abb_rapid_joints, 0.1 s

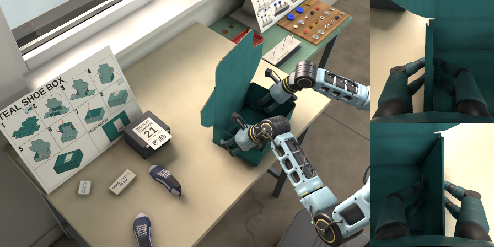R joints 6 5 -24 104 -2 -82 114, 498 -119 823, 46 4 -89, 2 -100 -3, 30, tips 18 -22 130, 19 24 130, -19 25 131, -19 -24 130. L joints 3 4 -27 103 -14 -73 118, 509 111 819, 59 4 -80, 1 -100 -4, 6, tips 18 8 129, 19 -14 130, -19 -13 130, -19 9 128. Torso joints 733. Base. Camera 197 792 1866, 36 -50 -79, -80 -60 1
T_ROB_R: MoveAbsJ [6.5,5.5,-23.5,104.5,-1.5,-82.5,114.2], vmax, fine, tool0;
T_ROB_R: g_MoveTo 30.0;
T_ROB_R: Set_thumb [18.4,-22.2,130.3];
T_ROB_R: Set_index [18.6,23.9,130.4];
T_ROB_R: Set_middle [-18.6,24.6,130.6];
T_ROB_R: Set_ring [-18.6,-23.9,130.4];
T_ROB_L: MoveAbsJ [3.0,3.9,-26.6,103.4,-13.9,-72.8,118.2], vmax, fine, tool0;
T_ROB_L: g_MoveTo 5.7;
T_ROB_L: Set_thumb [18.3,8.2,128.9];
T_ROB_L: Set_index [18.6,-13.7,130.2];
T_ROB_L: Set_middle [-18.6,-12.8,130.1];
T_ROB_L: Set_ring [-18.6,9.3,127.7];
Set_torso [733.0];
Set_base [0.0,0.0,0.0];

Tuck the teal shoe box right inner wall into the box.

T_ROB_R: MoveAbsJ [9.0,4.2,-23.9,100.7,-1.7,-85.3,113.8], vmax, fine, tool0;
T_ROB_R: g_MoveTo 40.8;
T_ROB_R: Set_thumb [18.4,-26.9,131.5];
T_ROB_R: Set_index [18.6,29.7,131.5];
T_ROB_R: Set_middle [-18.6,28.7,131.8];
T_ROB_R: Set_ring [-18.6,-29.1,131.5];
T_ROB_L: MoveAbsJ [2.7,4.0,-26.7,103.3,-14.2,-72.0,118.5], vmax, fine, tool0;
T_ROB_L: g_MoveTo 0.0;
T_ROB_L: Set_thumb [18.2,4.6,127.3];
T_ROB_L: Set_index [18.6,-8.5,128.4];
T_ROB_L: Set_middle [-18.6,-8.2,128.5];
T_ROB_L: Set_ring [-18.6,5.2,125.7];
